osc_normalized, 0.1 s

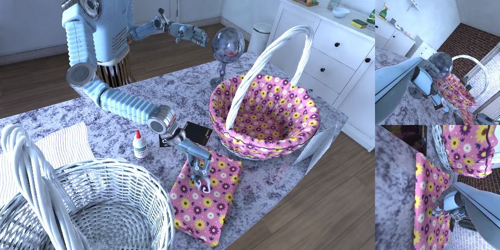R 643 -547 28, 2 -62 -78, 87 40 -30, 0, tips 19 78 126, 19 95 127, 6 74 70, -10 65 56, -22 63 50. L 454 67 205, 26 -96 -14, -97 -25 -8, 108, tips 16 -23 126, 25 -155 127, 7 -155 127, -11 -156 122, -28 -156 103. Camera 677 -944 702, -14 67 -73, 96 26 6

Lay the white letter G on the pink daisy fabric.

[0.000, 0.000, 0.000, 0.000, 0.000, 0.000, 0.96, -0.011, -0.055, 0.020, -0.009, 0.100, 0.001, -0.001, -0.012, 0.030, 0.001, -0.021, 0.029, -0.008, -0.001, 0.014, 0.000, 0.000, 0.000, 0.000, 0.000, 0.000, -1.00, 0.000, 0.000, 0.000, 0.000, 0.000, 0.000, 0.000, 0.000, 0.000, 0.000, 0.000, 0.000, 0.000, 0.000, 0.000]
